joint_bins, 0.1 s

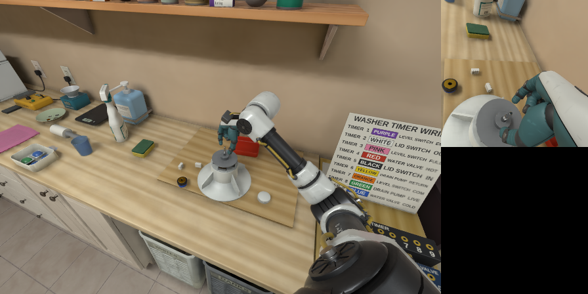R joints 19 48 114 50 -85 27, 492 -376 1086, 2 19 -98, 100 -8 0, 27, tips 15 18 124, 15 75 126, 6 43 74, -10 40 66, -21 39 60. Torso joints 424. Base. Head -35 40. Camera 63 -54 1537, 62 -44 -65, -57 -82 0

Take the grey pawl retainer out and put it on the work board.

126 126 127 126 130 127 70 128 128 128 128 128 128 128 128 128 128 128 128 128 128 128 128 128 128 128 128 128
